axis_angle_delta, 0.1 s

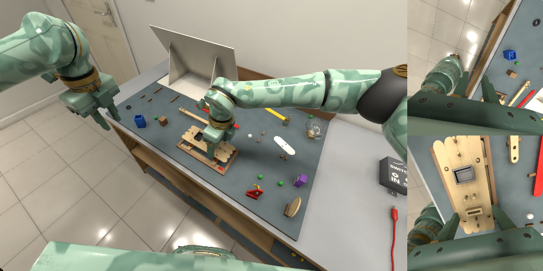R 451 -14 67, -1 0 -100, 86 -50 0, 73. L 427 299 186, 1 1 -100, 94 -35 0, 30. Base. Camera 144 7 511, 62 6 -78, 9 -100 0

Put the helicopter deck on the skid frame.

right position: -0.1 0.0 -0.4; rotation: 0.86 -0.35 0.37 0.1; gripper: 6.3
left position: 0.0 0.0 0.0
